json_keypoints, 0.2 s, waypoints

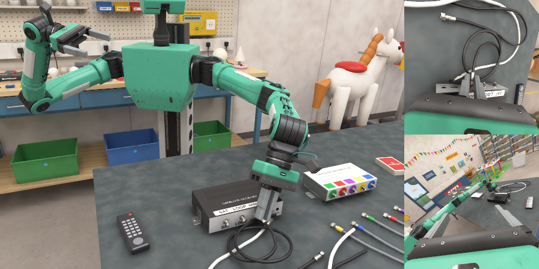R 564 -11 378, 4 98 -19, 95 -10 -31, 110. L 815 550 40, 46 -17 -87, 53 -74 43, 11. Camera 1405 548 492, -89 -23 -40, -25 97 1
{"right": {"points": [558.6, -129.1, 401.3, 502.3, -4.8, 398.1, 625.2, -18.2, 358.0]}, "left": {"points": [759.3, 570.4, 144.3, 823.1, 538.4, 46.7, 807.1, 560.9, 33.6]}}

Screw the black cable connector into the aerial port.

{"right": {"points": [558.9, -129.6, 400.9, 502.7, -5.3, 397.9, 625.6, -18.6, 357.8]}, "left": {"points": [749.2, 586.8, 132.8, 825.8, 535.7, 52.6, 804.3, 565.7, 25.9]}}
